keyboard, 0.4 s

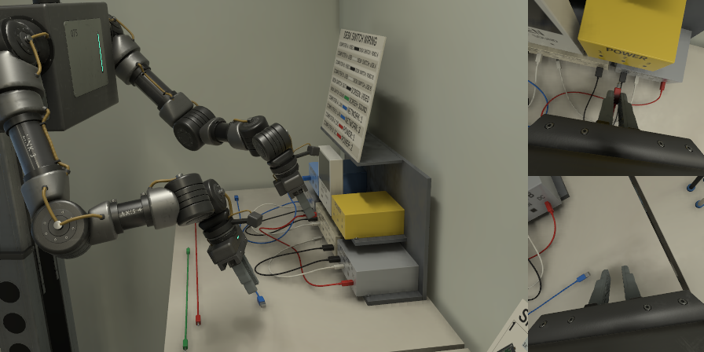R -53 578 1103, 42 91 -4, -10 0 -100, 22. L 90 522 1373, 42 91 6, 11 1 -99, 10. Base. Camera 1486, -1 29 96, 100 5 0

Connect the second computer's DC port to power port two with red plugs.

L> d29 f14 w2 x10
